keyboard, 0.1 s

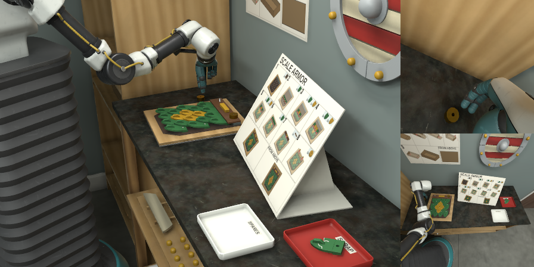R -21 693 1779, 0 100 0, -5 0 100, 39, tips 15 20 124, 24 74 125, 6 74 125, -10 40 66, -21 39 60. Base. Camera 748, -2 44 90, 100 4 0

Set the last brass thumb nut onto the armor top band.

> a2 f3 w4 q3 x1
